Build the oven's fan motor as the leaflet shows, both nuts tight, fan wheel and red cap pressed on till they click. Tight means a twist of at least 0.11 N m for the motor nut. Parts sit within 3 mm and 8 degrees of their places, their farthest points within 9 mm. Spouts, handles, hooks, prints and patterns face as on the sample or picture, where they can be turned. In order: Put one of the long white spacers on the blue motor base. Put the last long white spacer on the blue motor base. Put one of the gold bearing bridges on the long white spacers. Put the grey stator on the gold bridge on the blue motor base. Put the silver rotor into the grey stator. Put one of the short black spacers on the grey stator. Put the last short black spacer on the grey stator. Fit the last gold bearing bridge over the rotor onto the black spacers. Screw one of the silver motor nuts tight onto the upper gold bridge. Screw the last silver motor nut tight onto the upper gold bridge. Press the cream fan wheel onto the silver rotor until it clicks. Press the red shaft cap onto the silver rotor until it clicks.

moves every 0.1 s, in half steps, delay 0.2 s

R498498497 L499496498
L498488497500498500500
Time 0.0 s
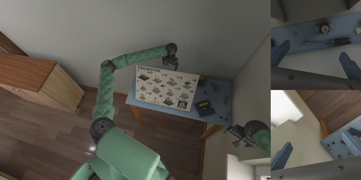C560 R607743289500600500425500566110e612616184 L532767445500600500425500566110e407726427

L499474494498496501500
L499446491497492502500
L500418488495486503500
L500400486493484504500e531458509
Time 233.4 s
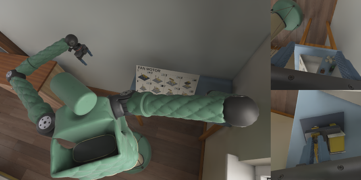C560 R594803361500600500487500599010e571642296 L363731456519598493536500593090e242697402

R497502497500612500500
R497504497500612500500e507484555
R497504497500610500500
R497504497500604500500e507486557
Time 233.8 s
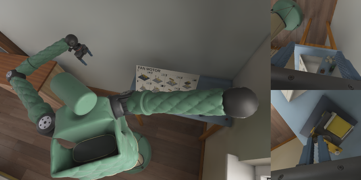C560 R594803361500600500564500577010e571638304 L363731456519598493536500593090e242697402

R497504497500580500500
R497504497500552500500
R497504497500540500500
R497504497500536500500e506498535
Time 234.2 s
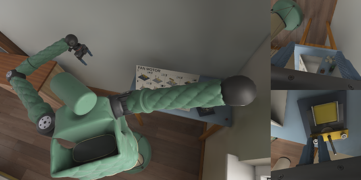C560 R594803361500600500599500517010e571634312 L363731456519598493536500593090e242697402

R497502497500534500500
R497502497500536500500e503490563
R497502497500524500500e503486571
R497498497500512500510
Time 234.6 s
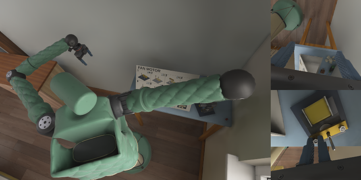C560 R594803361500600500599500489010e571632317 L363731456519598493536500593090e242697402

R497498497500502500504e502498530
Re502500524
hold
hold
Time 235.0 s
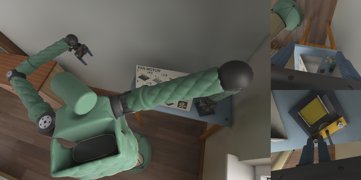C560 R594803361500600500598500478010e571629325 L363732456519598493536500593090e242697402

hold
hold
hold
hold
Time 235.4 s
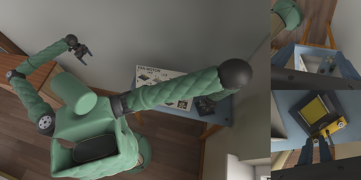C560 R594803361500600500598500478014e570629327 L363731456519598493536500593090e242697402

R499498498500456500500
R497496497500412500500
R499496496500392500500e507530431
R499496496500388500500
R500496497500390500500
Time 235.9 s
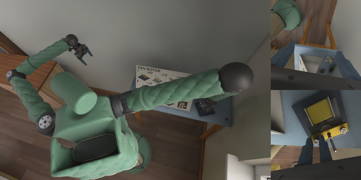C560 R594803361500600500600500508014e571630321 L363732456519598493536500593090e242697402

R497496500500388500500
R497498500500390500500
R499498498500392500500e504530458
R500498497500390500500
